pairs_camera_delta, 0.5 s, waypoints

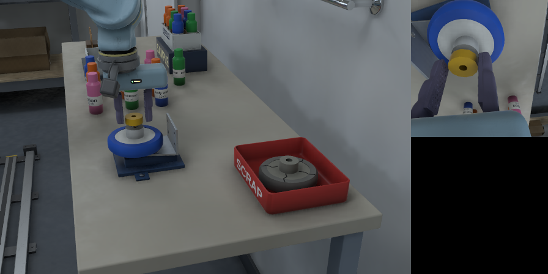R -144 -37 857, 1 90 43, -98 10 -19, 38. Camera 435, 0 -90 -43

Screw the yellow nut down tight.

position x=+8 y=+4 z=-7 rotation rx=-0.2 ry=-35.1 rz=-16.9 grip=-38
